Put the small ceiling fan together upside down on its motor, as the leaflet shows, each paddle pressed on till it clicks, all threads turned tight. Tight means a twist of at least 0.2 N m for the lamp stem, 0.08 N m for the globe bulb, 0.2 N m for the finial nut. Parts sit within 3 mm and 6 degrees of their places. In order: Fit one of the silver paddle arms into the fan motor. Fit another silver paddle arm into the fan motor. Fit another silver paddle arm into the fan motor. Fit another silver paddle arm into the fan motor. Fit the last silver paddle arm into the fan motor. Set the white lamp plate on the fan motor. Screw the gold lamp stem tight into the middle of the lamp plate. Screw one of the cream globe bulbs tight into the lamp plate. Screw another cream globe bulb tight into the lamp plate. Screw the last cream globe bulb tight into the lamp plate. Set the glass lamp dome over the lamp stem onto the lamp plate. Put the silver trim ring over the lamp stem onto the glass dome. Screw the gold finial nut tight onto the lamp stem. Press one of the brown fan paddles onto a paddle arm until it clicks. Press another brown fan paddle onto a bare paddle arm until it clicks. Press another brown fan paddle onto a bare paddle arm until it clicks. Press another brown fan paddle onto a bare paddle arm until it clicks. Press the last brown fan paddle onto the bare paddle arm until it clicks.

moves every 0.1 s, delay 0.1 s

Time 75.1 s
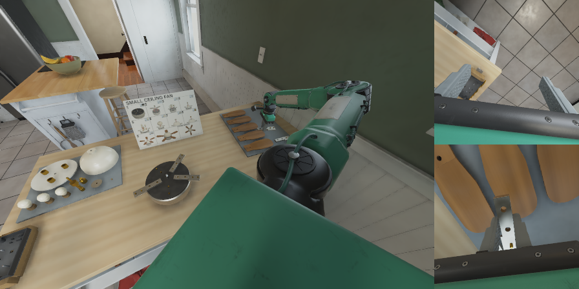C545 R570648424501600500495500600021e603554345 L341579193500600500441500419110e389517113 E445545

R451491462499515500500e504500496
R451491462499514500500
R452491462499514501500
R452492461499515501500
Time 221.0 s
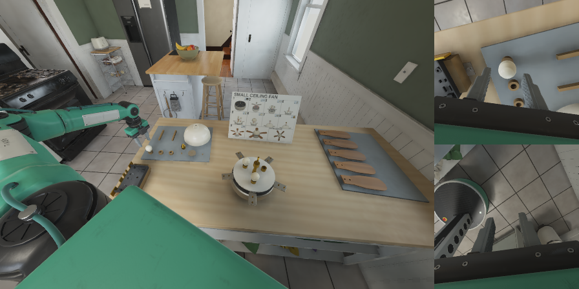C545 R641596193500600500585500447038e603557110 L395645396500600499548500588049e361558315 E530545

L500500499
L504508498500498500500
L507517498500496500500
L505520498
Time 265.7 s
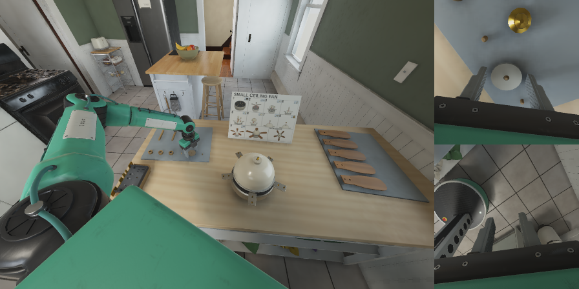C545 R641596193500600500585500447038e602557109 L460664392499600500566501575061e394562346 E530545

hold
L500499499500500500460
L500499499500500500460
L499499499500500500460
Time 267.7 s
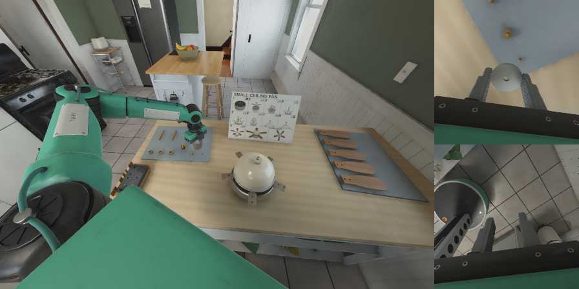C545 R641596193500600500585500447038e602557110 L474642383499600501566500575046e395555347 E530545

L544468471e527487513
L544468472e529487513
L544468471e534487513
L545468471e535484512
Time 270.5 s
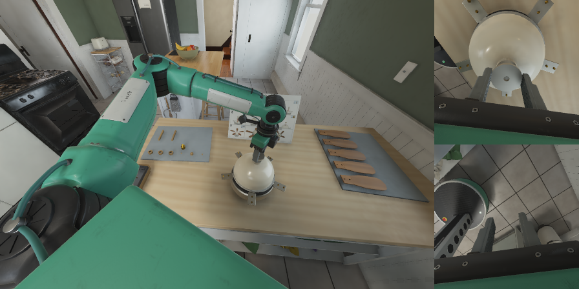C545 R641596193500600500585500447038e602557109 L540613341499600501566500575046e451539359 E530545

L498509500
L499507499
L499507499
L499504500
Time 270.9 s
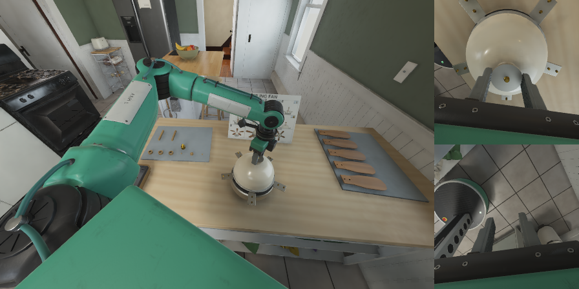C545 R641596193500600500585500447038e602557109 L540617341499600501566500575046e451541359 E530545

hold
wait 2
L498500500500500500516
hold
hold
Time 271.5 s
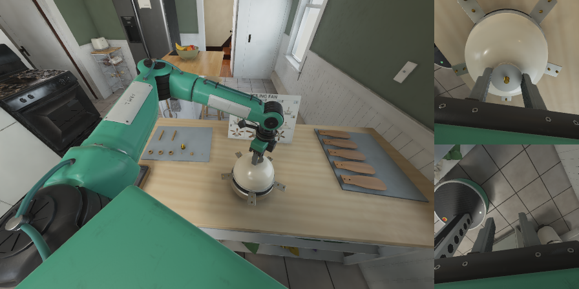C545 R641596193500600500585500447038e602557110 L540618342499600501566500575062e452542359 E530545

hold
L498493499
L498483499
L494474503500500499480e491486498
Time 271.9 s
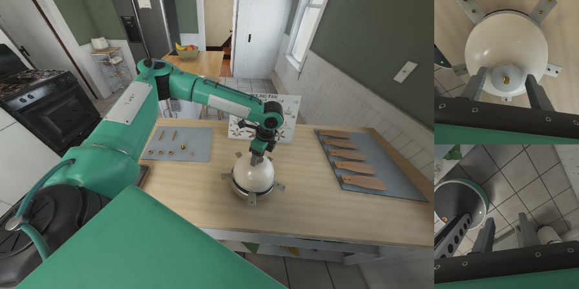C545 R641596193500600500585500447038e601557109 L540617341499600501566500575062e451542359 E530545

L486470508e484483497
L473480516
L460500524
L453515530
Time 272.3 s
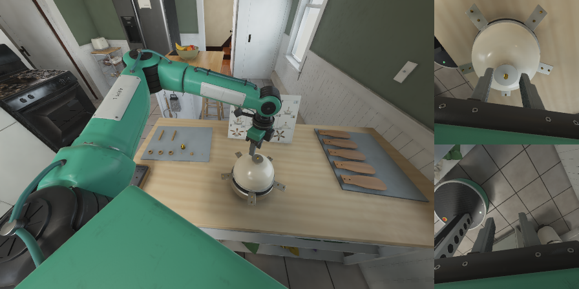C545 R640596193500600500585500447038e601557110 L532607347500600501566499575042e437537359 E530545

L453520530e457512496
L453521529e460511494
L455521527e460511492
L454523528
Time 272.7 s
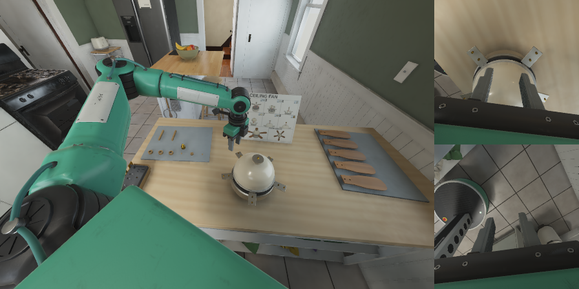C545 R641596193500600500585500447038e602557109 L515614359500600500566500575042e423542357 E530545

L454524529
L454523529
L454523529e470511488
L455523529501499500500e473509488
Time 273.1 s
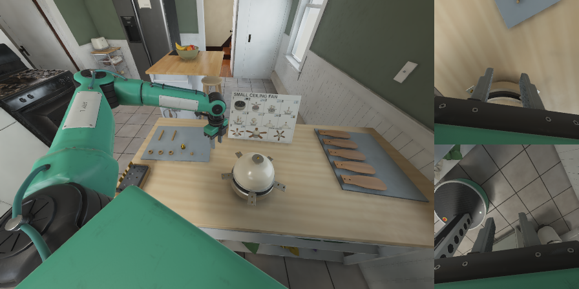C545 R641596193500600500585500447038e602557109 L493626373500600500566500575042e403549351 E530545

L455523528e476509488
L454523528
L454523528
L456522528
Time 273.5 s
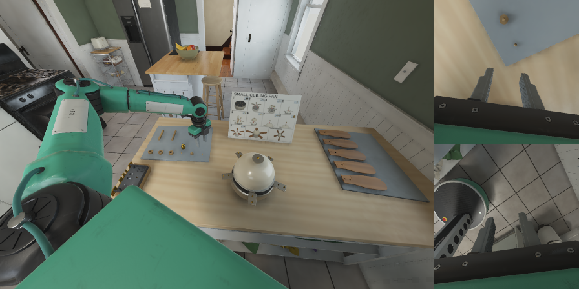C545 R641595193500600500585500447038e602557110 L473636386500600500565500576042e393553346 E530545

L454524529e489507493
L457522527
L460520525
L466517521
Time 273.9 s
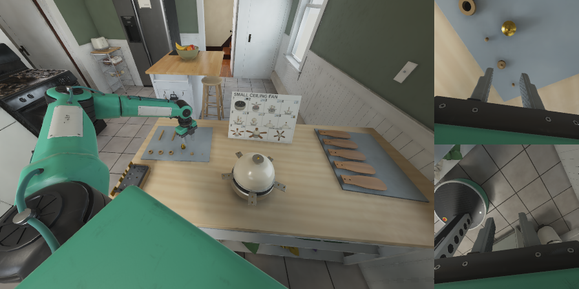C545 R641596193500600500585500447038e602557109 L457646398500600500565500576042e389556343 E530545

L475512515
L484507509500499501500
hold
L499500500
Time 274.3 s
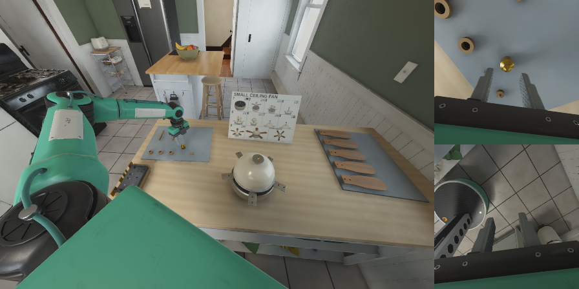C545 R641596193500600500585500447038e602557109 L445652405500600500565500576042e388559342 E530545

hold
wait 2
L500499499
L501499499
hold
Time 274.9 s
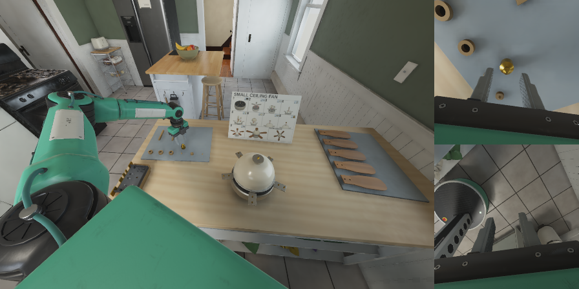C545 R641596193500600500585500447038e602557109 L445652405499600500565500576042e388559343 E530545

hold
hold
L499508499500495499500
L499518499501490499500
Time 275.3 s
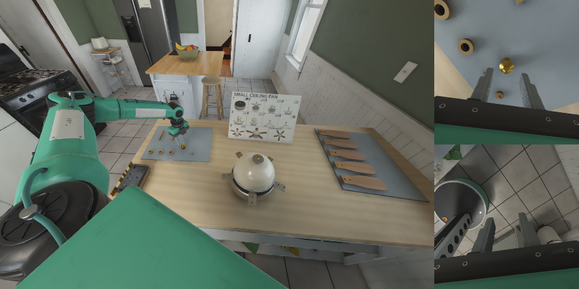C545 R641596193500600500585500447038e602557109 L445652405500600500564500577042e388559343 E530545

L500520499501492500500e507505505
L500518499500497500500e508502505
L500515499
L499514499
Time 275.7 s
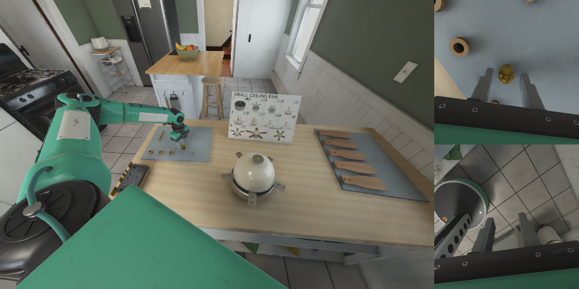C545 R641596193500600500585500447038e602557109 L445663405500600500557500582042e391562345 E530545

L499509499
hold
hold
L500499499500500500460
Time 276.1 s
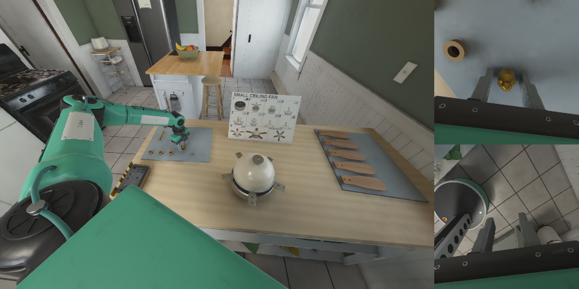C545 R641596193500600500585500447038e602557109 L445665405500600500557500582042e392563345 E530545

L500499499500500500460
L499499499500500500461
L499499499
hold
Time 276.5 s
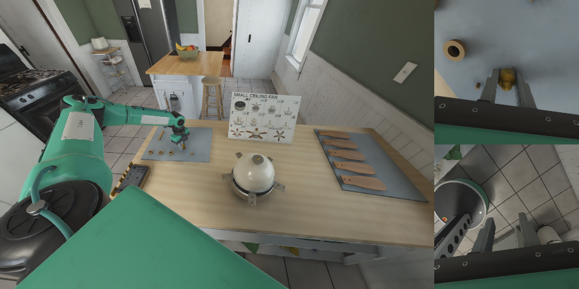C545 R641596193500600500585500447038e602557109 L445665405500600500557500582025e392563345 E530545

hold
L500488499
L501475498500499500500
L509465493500492500500
L519461487500483500500
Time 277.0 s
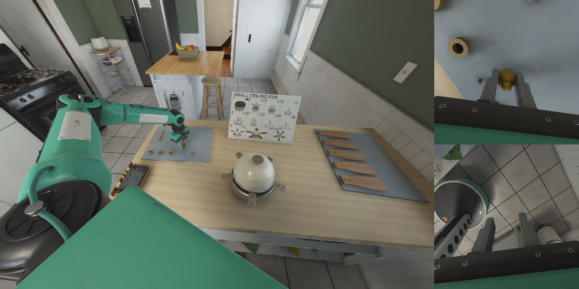C545 R641596193500600500585500447038e602557109 L445660405500600500556500583025e390561344 E530545

L531464480500473500500e500488501
Re502504501 L540470474500465500500e508488505
L544474471499462500500e512490508
L545475469499460500500e514492509
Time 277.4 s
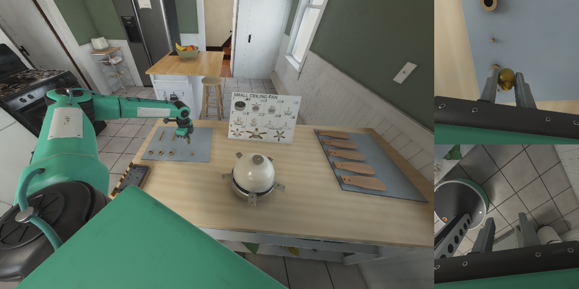C545 R641596193500600500585500447038e602557109 L458645397500600501521499598025e389556344 E530545

L545475470499460500500e516490510
L544475470499461499500
L543475470500461499500
L544475470500460500500
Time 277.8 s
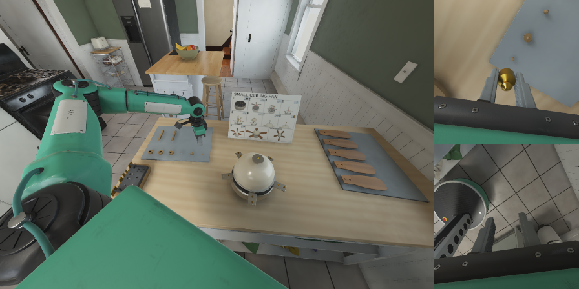C545 R641596193500600500585500447038e602558110 L477634384500600501462499592025e396551348 E530545

L544475470499460500500e530488514
L544476471499461500500e534485514
L544475471500461499500e534484512
L543476470500461499500
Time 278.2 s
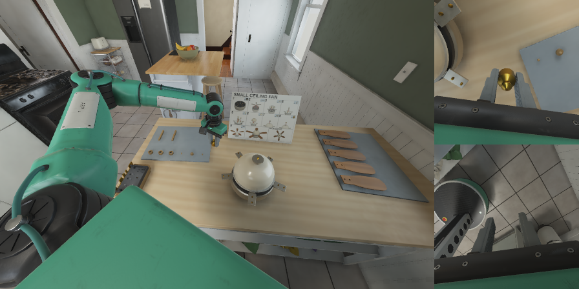C545 R641596193500600500585500447038e602558109 L497623371499600501416499554025e409547353 E530545

L543475470500460500500
L543475470499460500500e542483508
L543476471499460499500e542483506
L543477471500460499500e543484504
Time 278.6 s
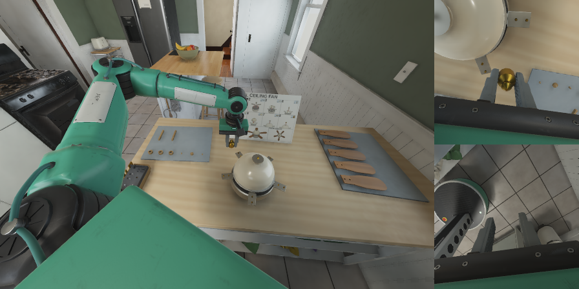C545 R641596193500600500585500447038e602557109 L519611356499600501401499490025e430537358 E530545

L540483472500463500500e545484501
L536490474500466500500
L529497480500473499500
L520502486500481499500
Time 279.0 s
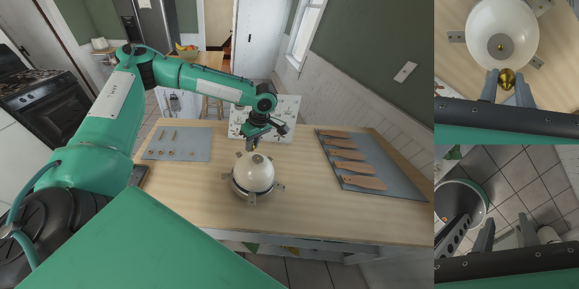C545 R641596193500600500585500447038e602558110 L535605345499600501417499444025e445532358 E530545

L509502493500490499500
L501500498
hold
L498499499500500500500
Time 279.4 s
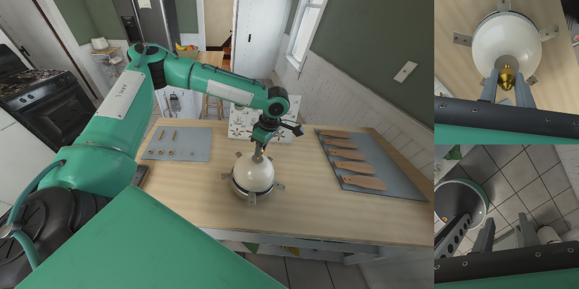C545 R640596193500600500585500447038e602558109 L540606341500600501429500430025e451532357 E530545

L499500499
L499505500
L499511500
L498514500
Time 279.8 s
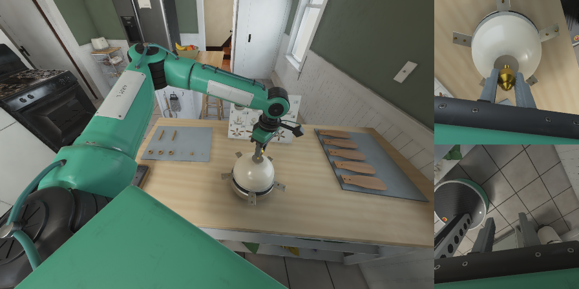C545 R641596193500600500585500447038e602558110 L540608341499600501429500430025e451533358 E530545

L498513500
L498510499
L499507499
L499504499
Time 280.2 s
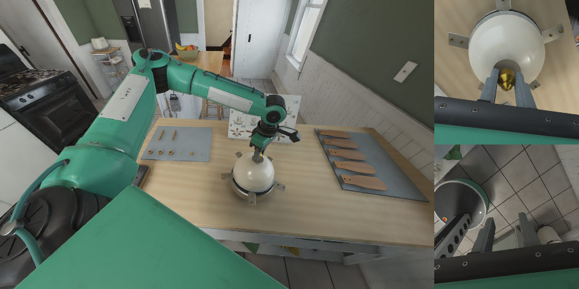C545 R641596193500600500585500447038e602558109 L540613341499600501429500430025e452536358 E530545

L498501500500499500500
hold
hold
L498501500500524500500e502501500
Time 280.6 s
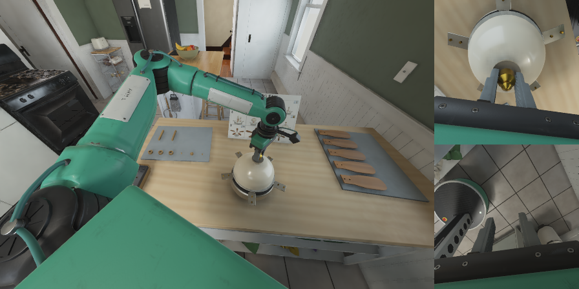C545 R641596193500600500585500447038e602558110 L540613341499600501429500429025e452536358 E530545

L498501500500547500500
L498501500500555500500e501506501
L499501500500556500500
L499501500500556500500
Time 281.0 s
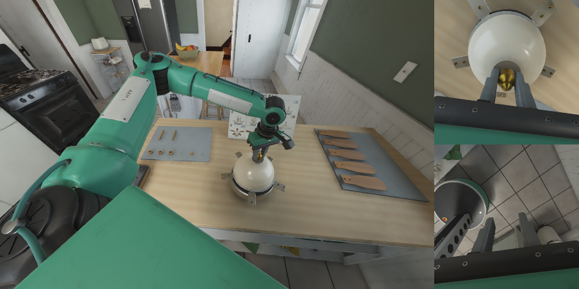C545 R641596193500600500585500447038e602558110 L540613341499600501403500478025e452537359 E530545

L499501501500556500500e500505501
L499501501500557500500
L500501501500557500500
L500501501500556500500e500505501
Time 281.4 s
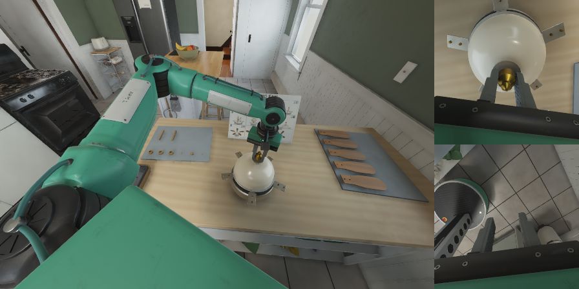C545 R641596193500600500585500447038e602558110 L540613342499600501425499566025e451541359 E530545

L500501500500556499500
L500501500500555499500e499505501
L500501500500556500500
L500500500500557499500e501504500
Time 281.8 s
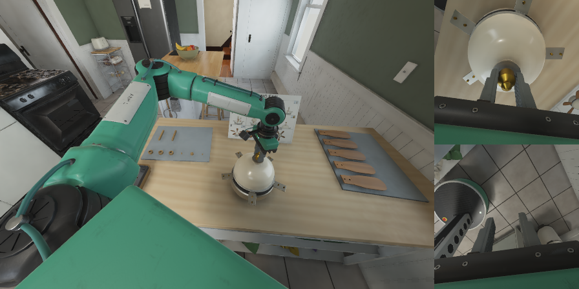C545 R641596193500600500585500447038e602558110 L541614341500600501489499599025e451542359 E530545

L500500500500556499500
L500500499500557499500
L500500499500557499500e500505501
L500500499500556499500
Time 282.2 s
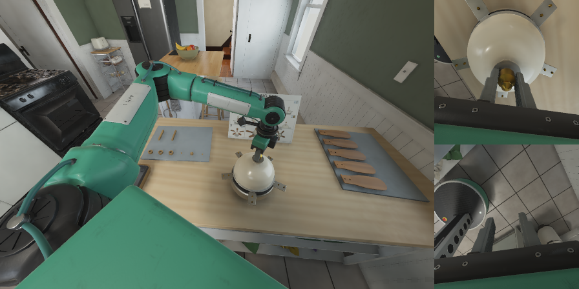C545 R641596193500600500585500447038e602558110 L540613342500600501568500573025e451544360 E530545

L500500499500557499500e502503500
L500500499500556500500
L500500498500556500500
L499500498499556499500e501503500
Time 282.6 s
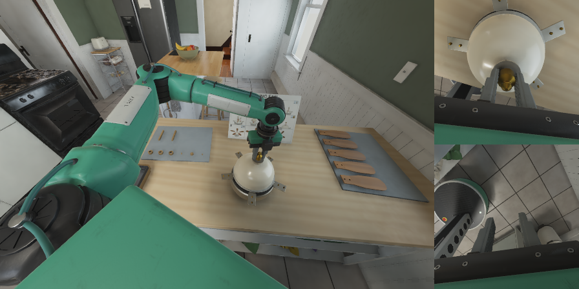C545 R641596193500600500585500447038e602558109 L541614342499600501600501498025e451545360 E530545

L499500498499557500500
L499500498500556500500
L499500499500556499500e501503500
L499500499500556500500
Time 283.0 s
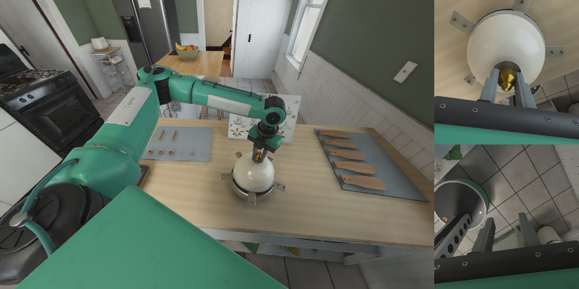C545 R641596193500600500585500447038e602558109 L541614341499600501565501424025e451547360 E530545

L498500499500552500500
L498500499499532499500
hold
L498500499500502500500
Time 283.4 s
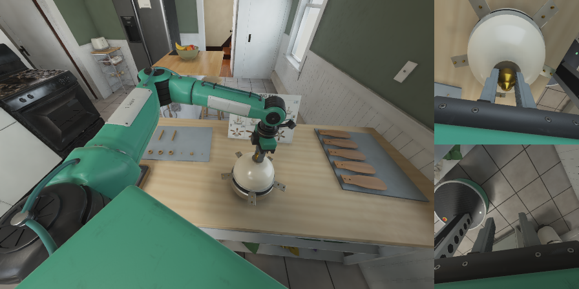C545 R641596193500600500585500447038e602558109 L540613341499600501501501400025e450548360 E530545

hold
L498500499499500500510
L498500499500500500509
hold
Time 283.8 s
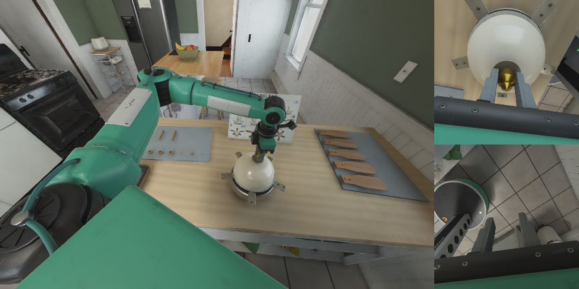C545 R641596193500600500585500447038e602558109 L540614341499600500499500400035e450548360 E530545

hold
L499499500500495500500
L499499500500475500500e501497500
L499499500500454500500
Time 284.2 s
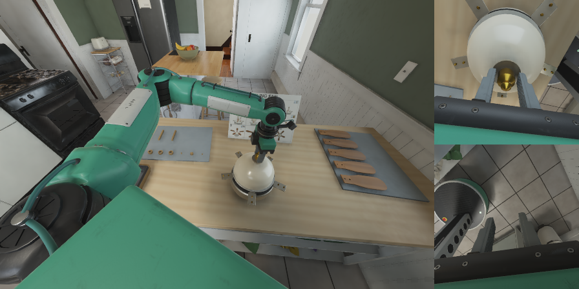C545 R641596193500600500585500447038e602557110 L540614341499600501507501400034e450548360 E530545

L499499500500444499500e502496499
L499500499500442499500
L498499499500441500500
L498499500500442500500e501497500
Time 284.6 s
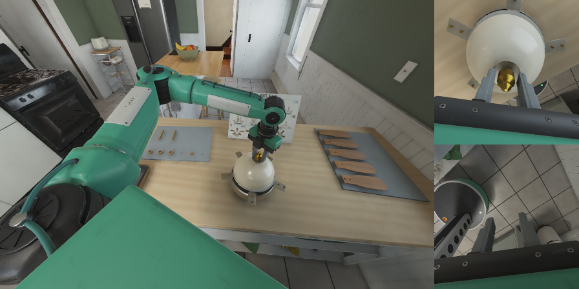C545 R641595193500600500585500447038e602558110 L541613341500600500572500431034e450546360 E530545

L499499500500441500500
L499499500500442500500e504494499
L498500499500441501500
L498499500500441501500
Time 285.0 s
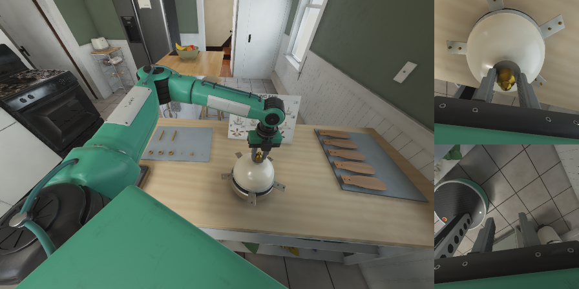C545 R641596193500600500585500447038e602558109 L541614341500600500599500512034e451545360 E530545

L499499500500442500500e503495499
L499499500500443500500
L498499499500442500500
L498499499500441500500e502495499
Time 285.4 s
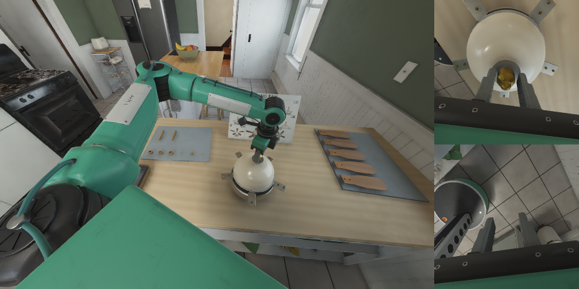C545 R641596193500600500585500447038e602558109 L541614341499600501544500590034e451543360 E530545

L498499500500441500500
L499499500500441500500
L499500499500442500500e503495499
L499499499500442500500
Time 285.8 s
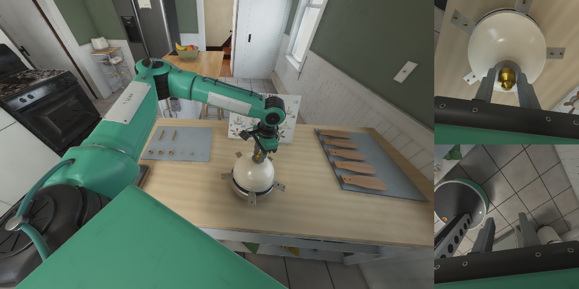C545 R641596193500600500585500447038e602558110 L541614341499600501468499595034e451542359 E530545

L498499499500441500500
L498499499500442500500e502495499
L498499500500442500500
L499499500500441500500e502494499
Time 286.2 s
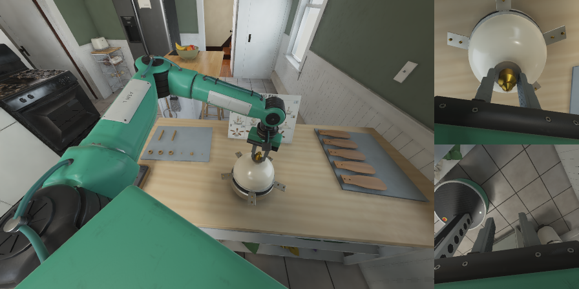C545 R641596193500600500585500447038e602558110 L540614341499600501406499535034e452539359 E530545

L499500500500442500500
L499499499500442500500e501494499
L498499499500442500500
L498499499500446500500e503492498
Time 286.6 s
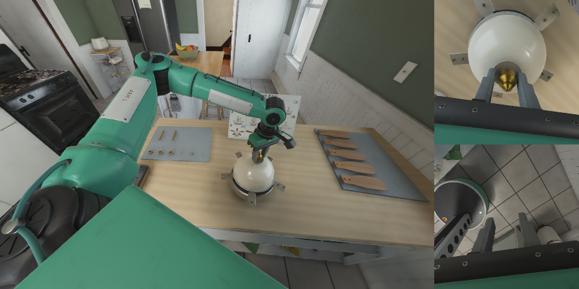C545 R641596193500600500585500447038e602558109 L541614341499600501414500449034e452537358 E530545

L499499500500467500500
L499499500501488500466
hold
hold
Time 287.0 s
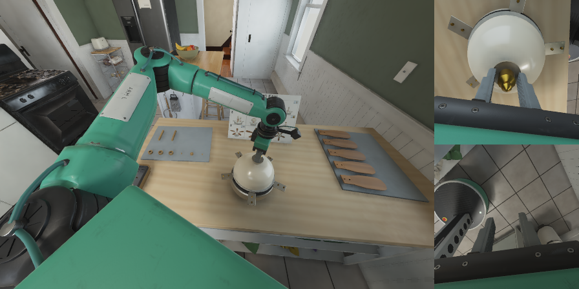C545 R641596193500600500585500447038e602558110 L541614341499600501451500413034e453534358 E530545

hold
L498499500500504499500
L498499500500525499500
L498499500500547500500
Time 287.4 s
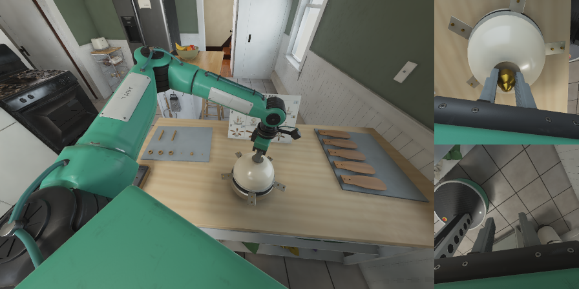C545 R641596193500600500585500447038e602558109 L541614341499600501449501414026e452535358 E530545

L498499500500557500500e501506501
L498499500500558500500
L499499500500559500500
L499499501500559500500e501506501
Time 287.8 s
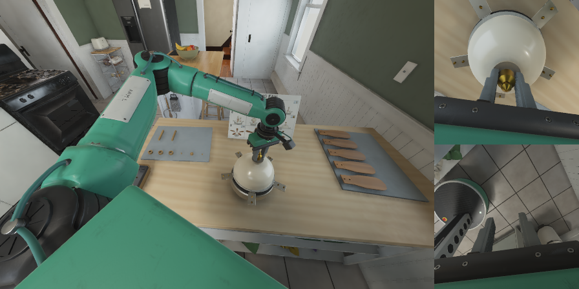C545 R641596193500600500585500447038e602558110 L540614341499600501401499486026e452539359 E530545

L499499501500559500500
L500499501500559500500e500505501
L500499501500559500500
L500499500500558500500e500505501
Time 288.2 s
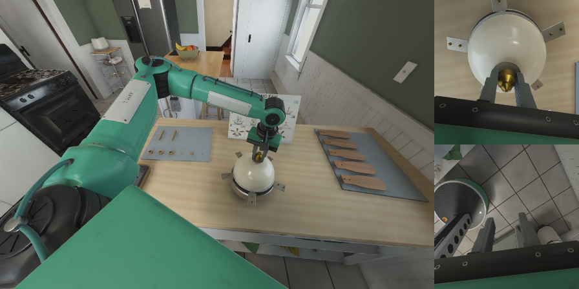C545 R641596193500600500585500447038e602558110 L540614341499600501427499569026e451541359 E530545

L500499500500558500500
L501499500500559500500e502502500
L501499500500559500500
L501499499500559500500
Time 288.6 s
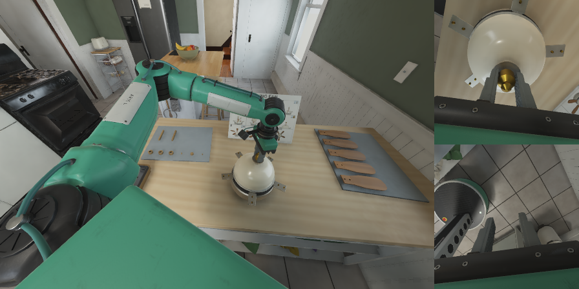C545 R641596193500600500585500447038e602558110 L540614341499600501496499600026e451542359 E530545

L501499499500559500500e500505501
L501499499499559500500
L501499498499559500500e502502500
L500499498500558499500
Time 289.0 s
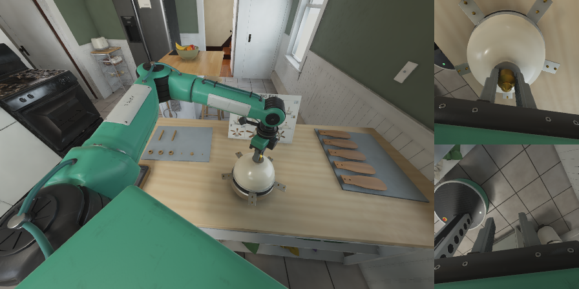C545 R641596193500600500585500447038e602558109 L540614341499600501576500565026e451545360 E530545

L500499498500559500500
L500499498499559500500e500504501
L500499498499559500500
L499499498500559500500e502502500
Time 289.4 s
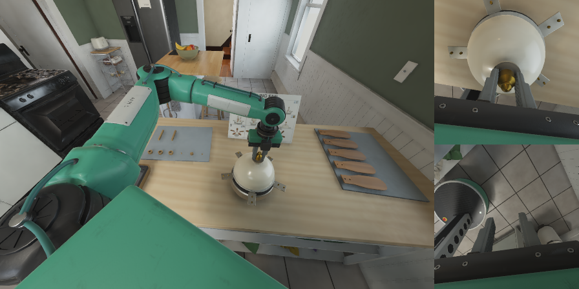C545 R641596193500600500585500447038e602558109 L540614341499600501598501482026e451546360 E530545

L499499498499558500500
L499499498499558500500e501502500
L498499498500559500500
L498499499500554500500
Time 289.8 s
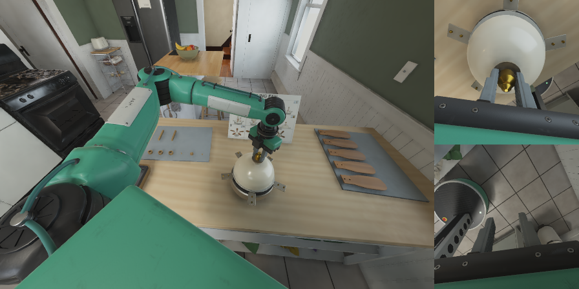C545 R641596193500600500585500447038e602558109 L541614341499600501538501407026e451547360 E530545

L498499499499533500500
L498499499500512500500
hold
hold
